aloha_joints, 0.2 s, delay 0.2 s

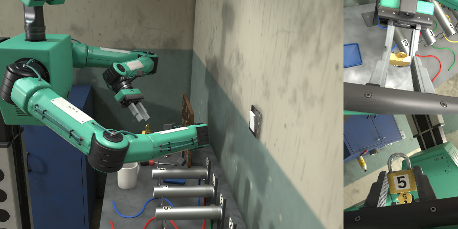R joints 69 37 -82 81 146 -105 91, 485 -141 1048, -85 45 -26, -51 -83 22, 39. L joints 82 17 -87 129 -143 78 -92, 464 -109 1113, 57 -51 -64, -52 -83 21, 33. Torso joints 711. Base. Camera 523 -1419 1622, 3 94 -35, 100 -2 4
[1.428, 0.302, -1.519, 2.247, -2.497, 1.354, -1.613, 0.30, 1.209, 0.647, -1.432, 1.418, 2.555, -1.837, 1.590, 0.36, 0.711, 0.000, 0.000, 0.000]

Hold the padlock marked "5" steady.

[1.381, 0.277, -1.560, 2.200, -2.601, 1.323, -1.592, 0.30, 1.209, 0.648, -1.432, 1.419, 2.554, -1.837, 1.590, 0.27, 0.711, 0.000, 0.000, 0.000]
